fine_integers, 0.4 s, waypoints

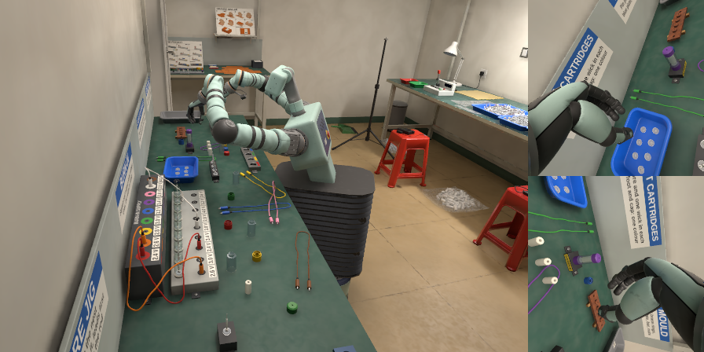R 582 -105 221, 33 -34 -88, 76 65 3, 26, tips 13 19 105, 20 59 105, 6 58 105. L 570 185 237, 0 0 -100, -99 14 0, 21, tips 13 -22 105, 20 -56 105, 5 -56 106. Base. Camera -51 1611 747, 19 -87 -45, -97 -23 5
58216,-10514,22136,11198,24253,-2456,2650,1273,1948,10455,2001,5871,10509,563,5845,10497,56955,18536,23737,20575,-23712,-60,2119,1291,-2212,10476,2007,-5614,10524,523,-5568,10563,0,0,0

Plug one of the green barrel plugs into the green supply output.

58102,-10480,22235,11191,24231,-2478,2629,1260,1961,10454,1998,5877,10507,560,5851,10494,56836,18569,23827,20575,-23713,-16,2120,1225,-2248,10447,2007,-5695,10528,520,-5573,10560,721,-6862,-820
